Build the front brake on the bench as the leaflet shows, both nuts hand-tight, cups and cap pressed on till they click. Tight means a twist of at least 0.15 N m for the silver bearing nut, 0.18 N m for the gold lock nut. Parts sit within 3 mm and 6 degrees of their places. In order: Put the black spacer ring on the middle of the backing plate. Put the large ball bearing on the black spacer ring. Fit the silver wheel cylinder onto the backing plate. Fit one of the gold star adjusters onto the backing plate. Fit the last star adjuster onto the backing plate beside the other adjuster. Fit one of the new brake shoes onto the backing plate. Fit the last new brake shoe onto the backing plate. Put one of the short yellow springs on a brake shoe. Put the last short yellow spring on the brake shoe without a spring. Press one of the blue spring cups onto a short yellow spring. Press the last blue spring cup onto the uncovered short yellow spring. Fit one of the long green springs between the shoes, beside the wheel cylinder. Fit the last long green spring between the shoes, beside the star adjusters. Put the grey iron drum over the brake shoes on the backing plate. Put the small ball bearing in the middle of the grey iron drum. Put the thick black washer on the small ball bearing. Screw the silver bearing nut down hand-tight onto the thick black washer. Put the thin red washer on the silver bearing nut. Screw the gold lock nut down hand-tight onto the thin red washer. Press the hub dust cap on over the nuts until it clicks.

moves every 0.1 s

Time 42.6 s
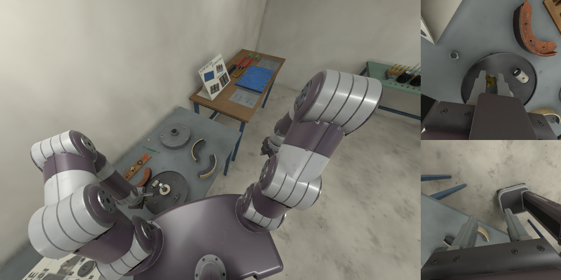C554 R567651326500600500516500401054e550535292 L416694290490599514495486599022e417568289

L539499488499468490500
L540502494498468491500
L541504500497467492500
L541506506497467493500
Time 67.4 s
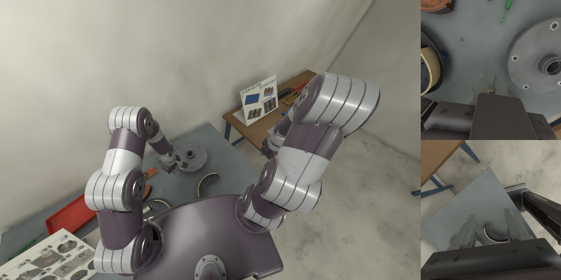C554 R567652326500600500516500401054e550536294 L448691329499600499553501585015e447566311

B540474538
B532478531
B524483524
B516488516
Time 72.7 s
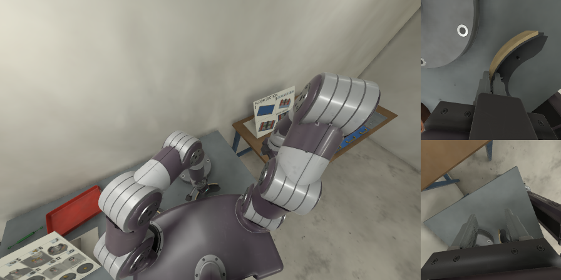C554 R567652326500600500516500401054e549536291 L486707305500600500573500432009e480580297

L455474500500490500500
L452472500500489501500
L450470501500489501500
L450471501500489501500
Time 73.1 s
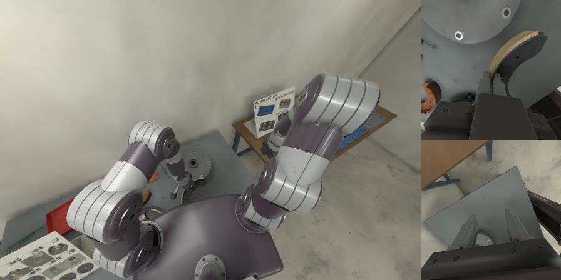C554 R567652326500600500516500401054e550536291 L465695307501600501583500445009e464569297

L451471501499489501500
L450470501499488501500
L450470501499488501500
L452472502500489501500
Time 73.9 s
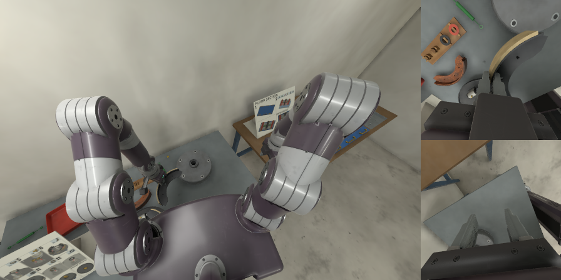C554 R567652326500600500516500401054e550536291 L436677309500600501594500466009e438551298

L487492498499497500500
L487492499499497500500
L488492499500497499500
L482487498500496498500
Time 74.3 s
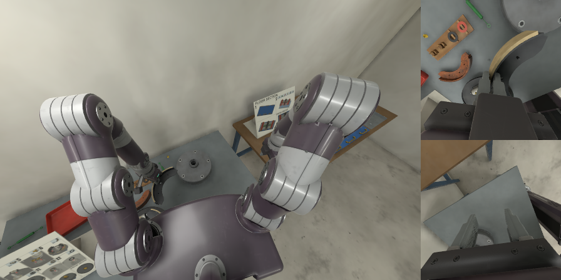C554 R567652326500600500516500401054e550536291 L430674309499600500595501470009e434548296

L468479498500493498500
L458474493500490499500
L454474483500489500500
L459479470500489501500e483486464
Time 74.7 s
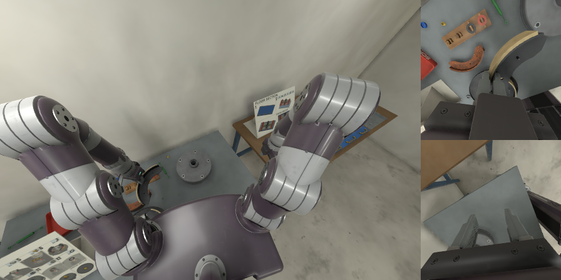C554 R567652326500600500516500401054e550536291 L413665305501600500599499484009e425542285

L469486458500489501500e487488465
L478492449499488501500
L485495445499488500500
L488497443499489500500
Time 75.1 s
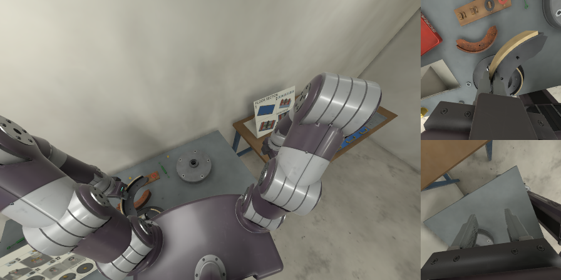C554 R567651326500600500516500401054e550536291 L404662284500600501600500500009e420538271

L490498443499489500500
L489499443498489500500
L489499443498488500500
L489501444499488500500
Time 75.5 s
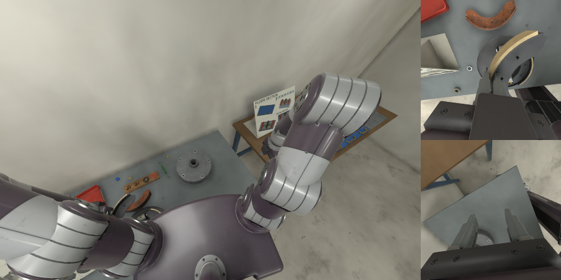C554 R567651326500600500516500401054e550536291 L399662261500600500599500516009e416537257

L490506445499489500500
L491517451499489500500
L493532462499488499500
L495544476500489499500
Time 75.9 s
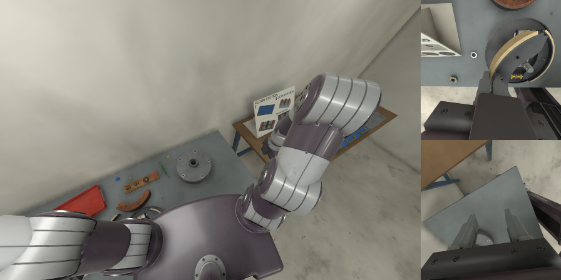C554 R567651326500600500516500401054e550536291 L395673244500600500595500532009e403543245

L497550489500489499500
L499549496499489500500
L502542499499491500500
L503529501500494500500
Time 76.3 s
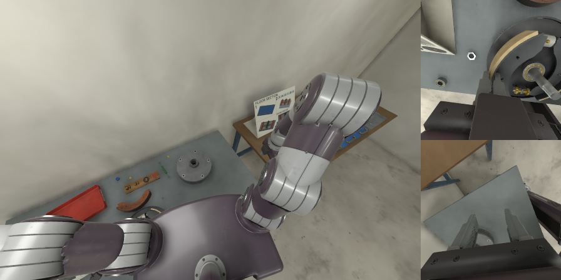C554 R568651326500600500516500401054e551536291 L395692241500600499589501545009e386564241

L503515501
L502504501500499499500
L501499500
Le521497500
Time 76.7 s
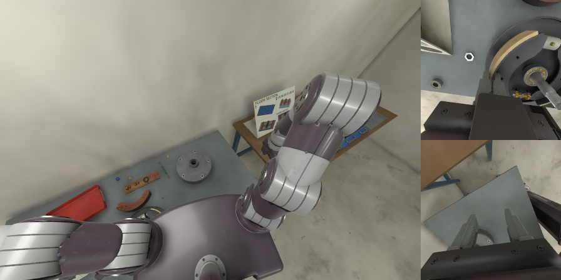C554 R567651326500600500516500401054e550536291 L395695242500600499588500547009e383569241

Le520497499
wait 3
L503498501
Le520496500
Le525497500
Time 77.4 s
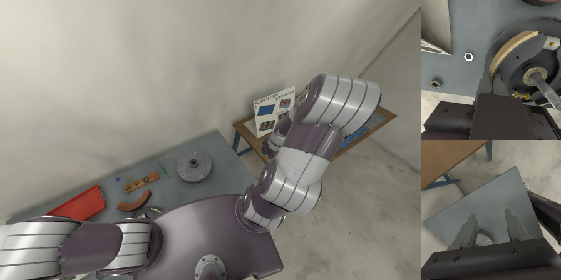C554 R567651326500600500516500401054e550536291 L395695242500600499588500547009e383569241

L501498500501500500500
hold
hold
L502504501
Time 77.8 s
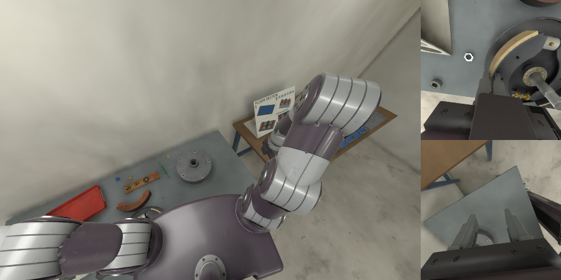C554 R567651326500600500516500401054e550536291 L395695242500600500588500547009e383569241

L503512502501500500500
L503514501
L502512500
L501512500
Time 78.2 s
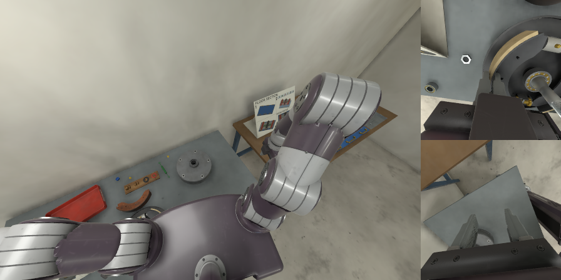C554 R567651326500600500516500401054e550536291 L396701242500600501588500547009e380576241

L501514500
L501511500
L501505500
L501500500
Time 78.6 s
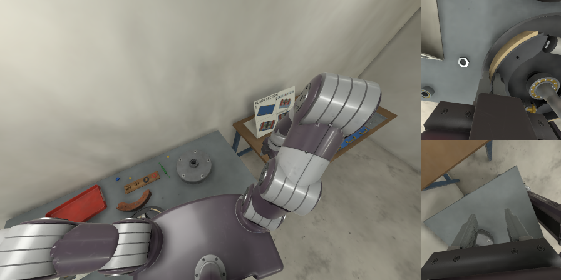C554 R567651326500600500516500401054e550536291 L396706242500600501588500547009e378582241

hold
hold
L501500500500500500515
L501500500500500500506
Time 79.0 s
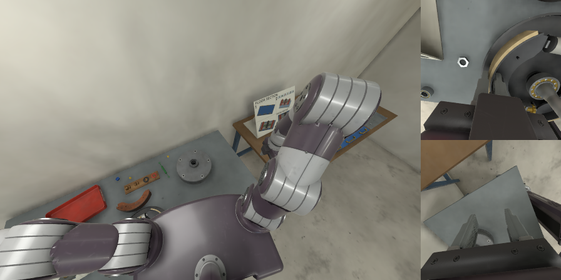C554 R567651326500600500516500401054e550536291 L396707242500600501588500547024e377582241

hold
hold
hold
hold
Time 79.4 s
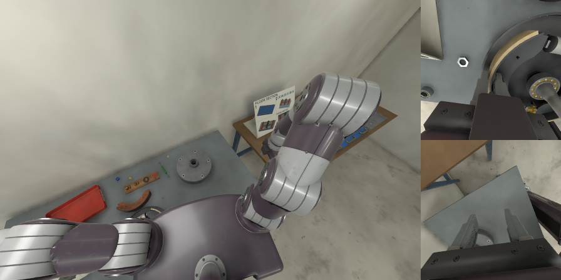C554 R567651326500600500516500401054e550536291 L396707242500600501588500547015e377582241

hold
hold
L500497500
L500493500
L501486500
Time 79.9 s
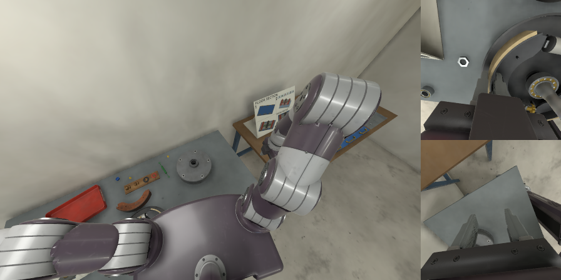C554 R567651326500600500516500401054e550536291 L396706242500600501588500547015e378580241

L501477500
L501476500
L501486500
L501496500
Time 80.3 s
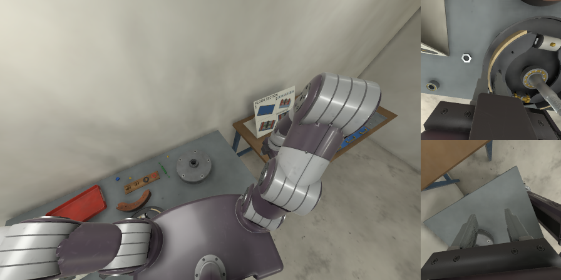C554 R567651326500600500516500401054e550536291 L396698242500600501588500547015e381572241

hold
hold
hold
L504499518500506500500
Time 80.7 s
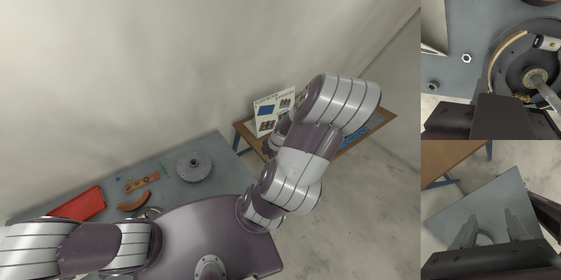C554 R567651326500600500516500401054e550536291 L396698242500600501588500547015e382572241

L508499537499512500500
L510500550499516500500
L512500556500518500504
L512499557501519500500
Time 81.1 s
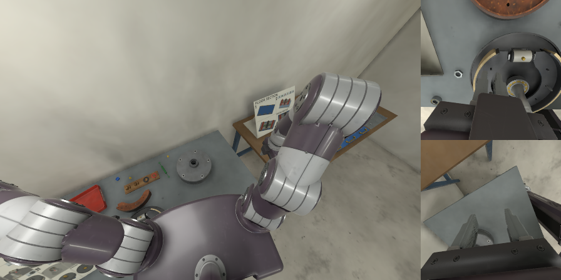C554 R567651326500600500516500401054e550536291 L399698258500600499595500531015e385572266

L512499557501519500500
L512499556502518500500
L513499556502518499500
L512499556501519499500
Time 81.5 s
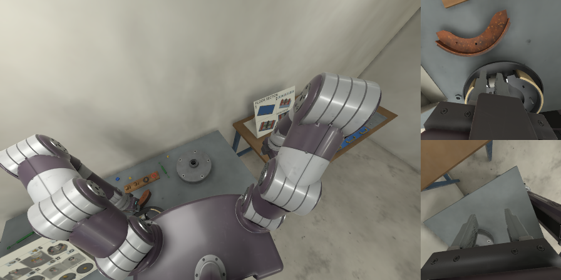C554 R567651326500600500516500401054e550536291 L404698284500600499600501501019e399571289

L511500556501519500505
L511502556501519500500
L511504556501519499500
L510506556501519499500
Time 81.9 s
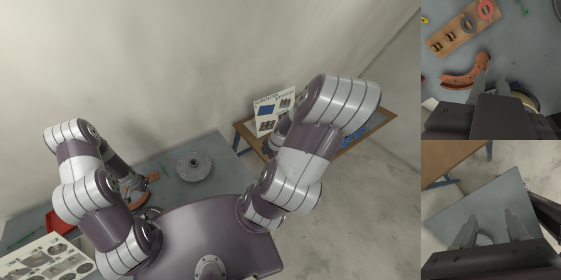C554 R567651326500600500516500401054e550536291 L409699307500600499596500474024e412572302

L509508555501518500500
L510510555501519500500
L512512555501519500500
L512514554501519500500
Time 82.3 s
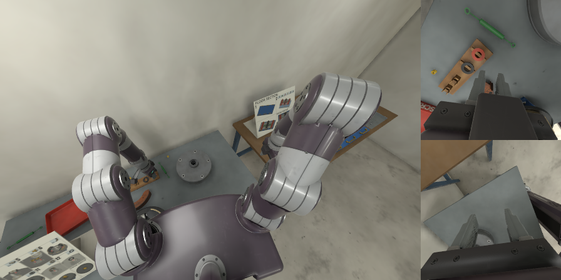C554 R567651326500600500516500401054e550536291 L414704330500600499586500449024e421579311

L511514554501519500500
L511514554501519500500
L510513554502518499500
L510514554502518499500
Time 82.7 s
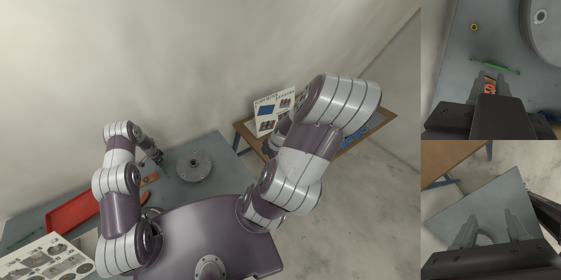C554 R567651326500600500516500401054e550536290 L418710352500600499569499428024e427592318

L510514554501518500500
L510513548501517500500
L508510540502514500500
L504505523502508500500
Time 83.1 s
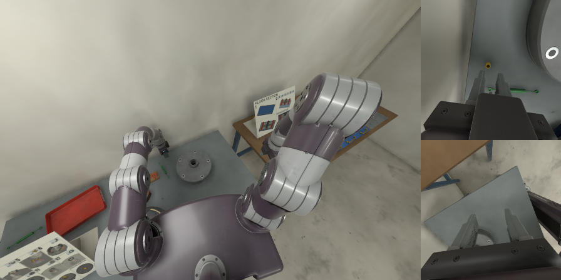C554 R567651326500600500516500401054e550536290 L422716372500600499551499414024e431610322

hold
L500499500501501500500
hold
hold
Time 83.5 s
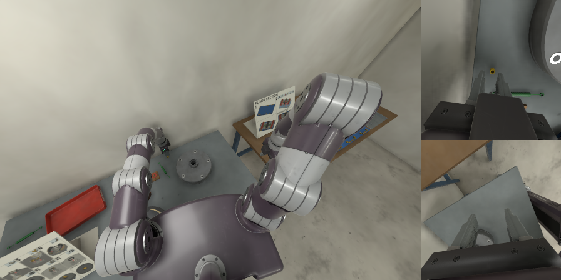C554 R567651326500600500516500401054e550536290 L423716374500600500548500412024e432613322

hold
hold
L499500499
L498499498
hold
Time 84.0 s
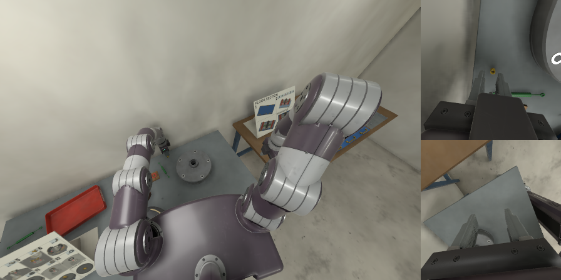C554 R567651326500600500516500401054e550536290 L423716374500600500548500412024e432613322

hold
hold
L500514496
L500527494
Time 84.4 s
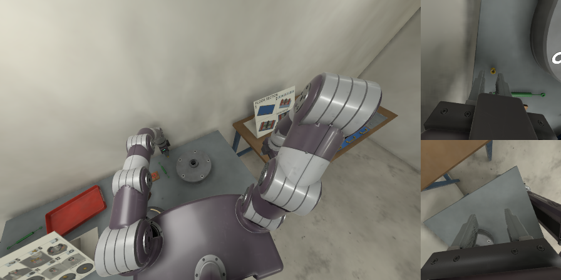C554 R567651326500600500516500401054e550536290 L422718374500600500548500412024e432614322

L500524495
L500512498
hold
hold
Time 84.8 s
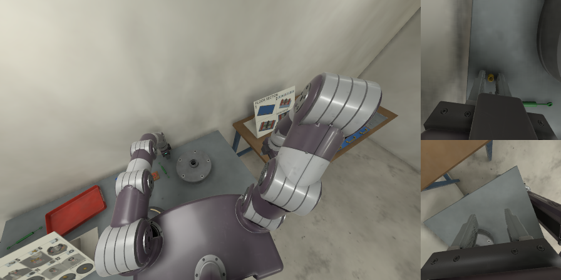C554 R567651326500600500516500401054e550536290 L423725372500600499548500412024e432621321

hold
L500499499501500500476
hold
hold
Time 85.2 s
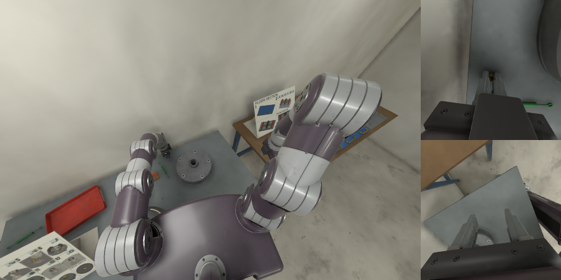C554 R567651326500600500516500401054e550536290 L423725373500600501548501412011e432621321

hold
L500498498
L500494498
L500487498
L499475499
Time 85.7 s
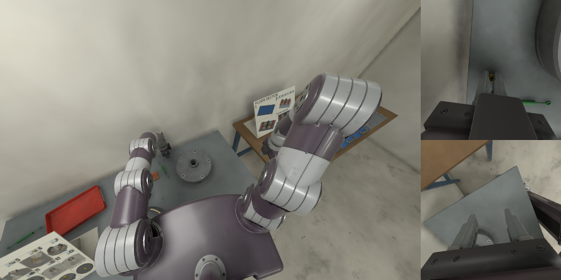C554 R567651326500600500516500401054e550536290 L423723372500600501548501412011e432618322

L499467499
L500476498
L500490498
L500498499
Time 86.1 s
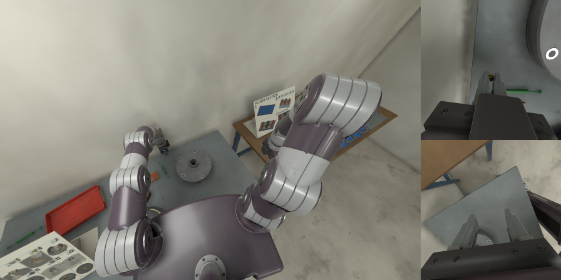C554 R567651326500600500516500401054e550536290 L423714372500600501548501412011e431608322

hold
hold
hold
L497494482
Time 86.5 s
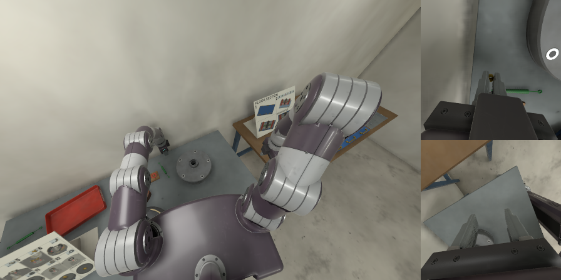C554 R567651326500600500516500401054e550536290 L423714372500600500548500412011e432608322

L494490465
L493486453
L492485448
L492485446
